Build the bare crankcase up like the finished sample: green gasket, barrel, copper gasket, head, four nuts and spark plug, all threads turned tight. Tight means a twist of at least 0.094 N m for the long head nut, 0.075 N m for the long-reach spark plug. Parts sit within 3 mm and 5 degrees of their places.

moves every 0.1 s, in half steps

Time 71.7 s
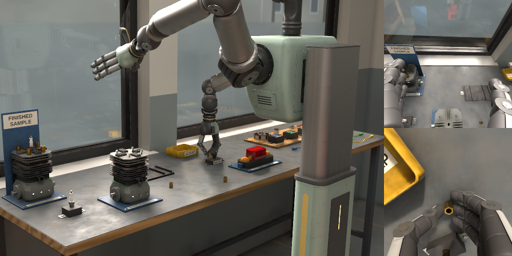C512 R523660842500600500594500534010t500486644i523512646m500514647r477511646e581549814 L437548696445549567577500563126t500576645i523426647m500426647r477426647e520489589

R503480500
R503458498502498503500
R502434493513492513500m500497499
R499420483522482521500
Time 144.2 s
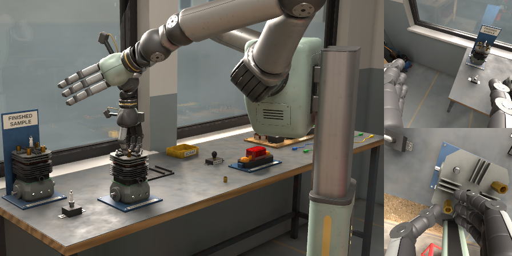C512 R448616682501600500524500597019t500481645i523518646m500517646r477518646e510507713 L436547579422549539544500590126t500576645i523426647m500426647r477426647e558490515

R502500499500388500500e497508500
R500498497500388500500t500502500i500499500m500499500r500499500e498504494
R502500496502388499500t500505500i500496500m500495500r500495500
R502500496502394499500t500505500
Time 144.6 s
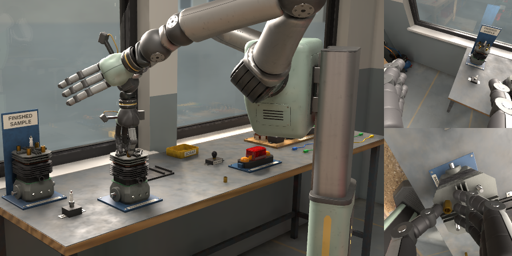C512 R448616682501600500444500583014t500483645i523516646m500515647r477515647e510506711 L436547579422549539544500590126t500576645i523426647m500426647r477426647e558490515

R500498497500436500500t500506500i500496500m500495500r500495500
R502500499500478500500t500500499i500496500m500496500r500496500
Rt500502499i500501500m500499500r500499500
Rt500505498i500499500m500498499
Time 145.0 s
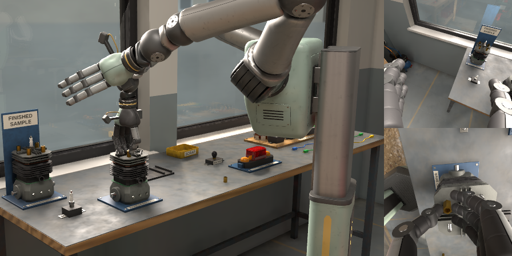C512 R448615682500600500429500571011t500484645i523513646m500513647r477512647e511504709 L436547579422549539544500590126t500576645i523426647m500426647r477426647e558490515

R503500498500510500500t500510497i500498499m500497499r500498499
R503498498500546500500t500511496i500497499m500496499
R502498499501586502500m500496498r500497499
R502500499501604502500i500497499m500493497r500497499
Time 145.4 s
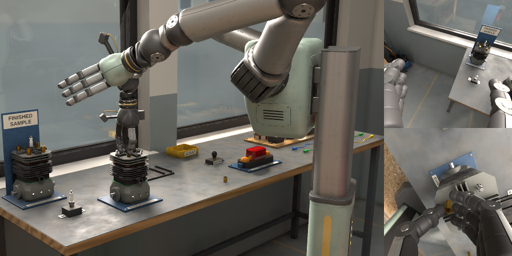C512 R448616682500600501465500594009t500487645i523511646m500513647r477510646e510506711 L436547579422549539544500590126t500576645i523426647m500426647r477426647e558490515

R503498500500610503500
R503498500500610503500
R503498500500608500500
R503498498500610500500
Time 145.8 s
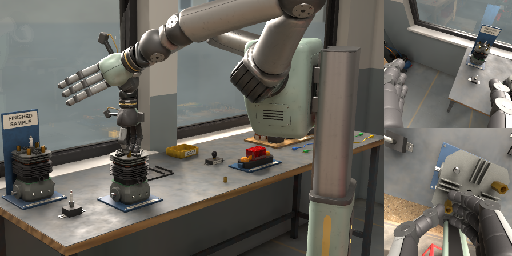C512 R448616682500600500545500590009t500487645i523509645m500513647r477508645e509513717 L436548579422549539544500590126t500576645i523426647m500426647r477426647e558490515

R503498498500610500500
R505498496500610500500
R505498496501610502500
R505498496501610502500e496514501
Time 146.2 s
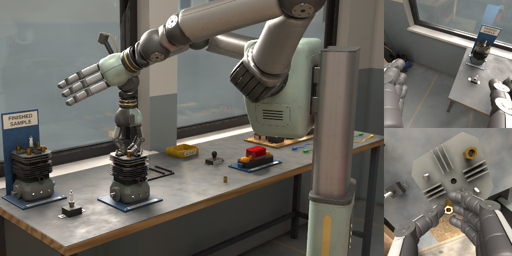C512 R448616682500600500596500527009t500487645i523509645m500513647r477508645e508519720 L436548579422549539544500590126t500576645i523426647m500426647r477426647e558490515

R505498496500608500500e498500494
R503498495500606500500e498508497
R503498495500608500500e498508497
R502498493500608500500e499502496
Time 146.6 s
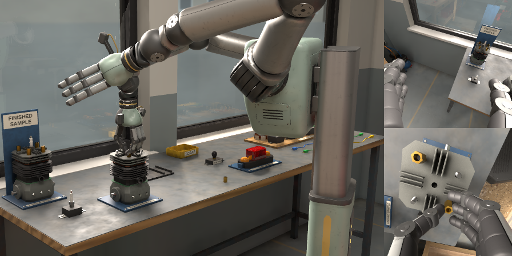C512 R449616682501600500586500450009t500487645i523509645m500513647r477508645e508519720 L436547579422549539544500590126t500576645i523426647m500426647r477426647e558490515

R502498493501610502500e498502494
R502498493501610502500e499502496
R502498493500610503500e498506497
R499496493498610501500e498506497
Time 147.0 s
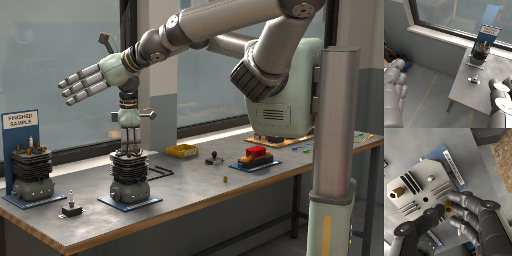C512 R449616682500600501523501403009t500487645i523509645m500513647r477508645e508519719 L436547579422549539544500590126t500576645i523426647m500426647r477426647e558490515

R499498493498610501500e496506495
R499498493501610502500e496510495
R499498493501608502500t500506498m500494498e498504494
R498498494498610501500t500502499m500498499e499500496
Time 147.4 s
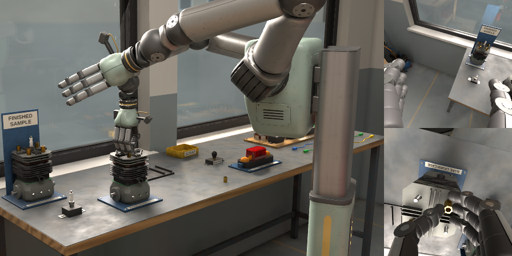C512 R449616682501600501444501417009t500486645i523509645m500513647r477508645e507519719 L436547579422549539544500590126t500576645i523426647m500426647r477426647e558490515

R498496494498594501500t500499500m500501500e499504498
R499498496500522500500i500501500r500501500
R502500496500444500500t500500499i500502500m500502500r500502500
R502498496500406500500m500502500
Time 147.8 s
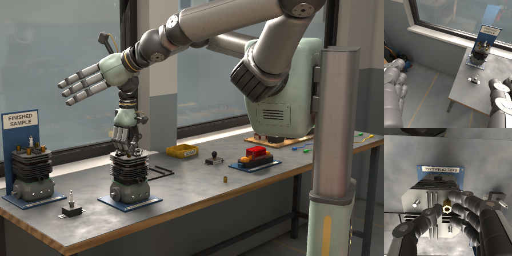C512 R448616682501600500445500417013t500483645i523510645m500514647r477509645e508518718 L436547579422549539544500590126t500576645i523426647m500426647r477426647e558490515

R502498496500398500500t500498499i500504500m500504500r500504500
R502500496500396500500t500497499r500504500
R503500498500396500500m500502500
R503500498500400500500e503476482
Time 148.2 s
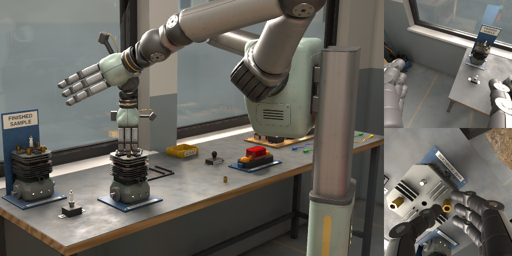C512 R448615682500600500519500402019t500481644i523513645m500518647r477513645e509513716 L436547579422549539544500590126t500576645i523426647m500426647r477426647e558490515

R503500498502398499500i500502501r500503501
R504500499502400499500i500503501r500503501
R504500499500400500500t500500501i500502502m500498500r500501502e499494493
R503500498500400500500t500504501i500497501m500495500r500497501e497508502
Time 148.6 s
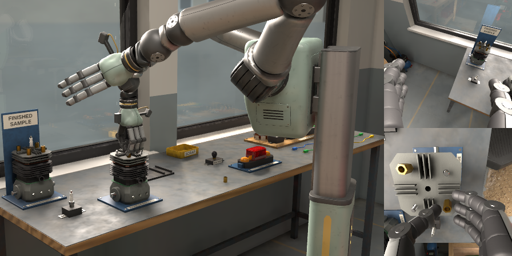C512 R449615682500600500581500441019t500481645i523516646m500517647r477515647e510507713 L436547579422549539544500590126t500576645i523426647m500426647r477426647e558490515

R502500499500404500500e496510501
R502500499500440500500t500505500i500495500m500495500r500495500
Rt500506500m500496500r500497500
Rt500503498i500499499m500498499r500499499
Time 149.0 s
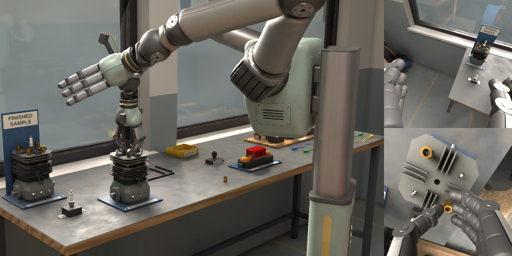C512 R449615682500600500597500474011t500485645i523511646m500513647r477510647e510507713 L436547579422549539544500590126t500576645i523426647m500426647r477426647e558490515

Rt500505498i500498499m500497499r500498499
Rt500509495i500497498m500495497r500496498
R502500496500502500500t500517492i500493497m500490496r500492497
R502500496500506500500t500523488i500490495m500486494r500489495
R502500496500518500500
